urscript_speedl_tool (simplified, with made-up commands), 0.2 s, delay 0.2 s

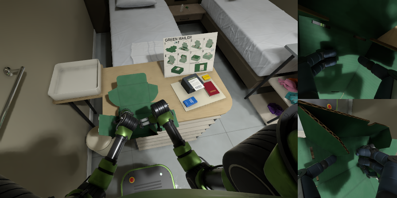R -24 820 311, -59 80 -12, -75 -59 -31, 47, tips 0 -32 129, 12 31 131, -12 31 131. L -133 858 356, -2 99 13, -40 -12 91, 46, tips 0 32 130, 12 -31 130, -12 -31 131. Base. Head -10 58. Camera 864, 0 85 53, 100 0 0

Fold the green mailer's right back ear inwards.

right: speedl(in_tool([0.022, -0.158, -0.132, 0.10, 0.37, -0.58]), a=5)
right: rq_move(160)
right: set_thumb([0.000, 0.000, 0.000])
right: set_index([0.000, 0.000, 0.000])
right: set_middle([0.000, 0.000, 0.000])
left: speedl(in_tool([0.000, 0.000, 0.000, 0.00, 0.00, 0.00]), a=5)
left: rq_move(147)
left: set_thumb([0.000, 0.000, 0.000])
left: set_index([0.000, 0.000, 0.000])
left: set_middle([0.000, 0.000, 0.000])
set_base([0.000, 0.000, 0.00])
set_head([0.00, 0.00])
